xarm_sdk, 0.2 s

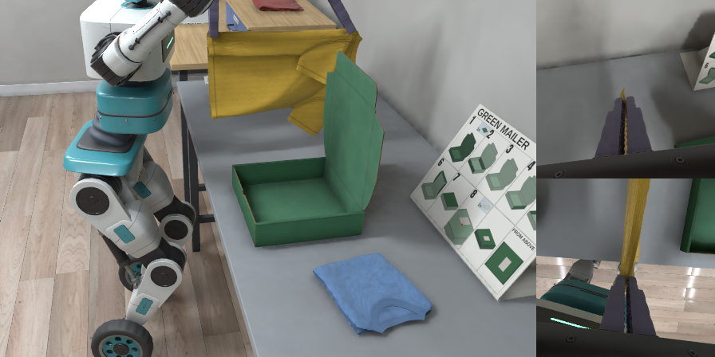R 280 -57 367, -1 0 -100, 18 -98 0, 4. L 660 16 371, 56 -1 -83, 18 -97 14, 5. Base. Camera 440 -1638 824, 0 87 -50, 100 2 3
right.set_servo_cartesian([280.3, -56.8, 366.5, 179.8, 0.4, 10.6])
right.set_gripper_position(28)
left.set_servo_cartesian([660.4, 16.2, 371.2, 170.6, -33.0, 15.6])
left.set_gripper_position(30)
base.move(0.0, 0.0, 0.0)

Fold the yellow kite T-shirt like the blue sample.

right.set_servo_cartesian([280.1, -56.8, 366.6, 179.8, 0.4, 10.6])
right.set_gripper_position(42)
left.set_servo_cartesian([660.5, 16.2, 371.3, 170.6, -33.0, 15.6])
left.set_gripper_position(44)
base.move(-0.2, 0.0, 0.0)
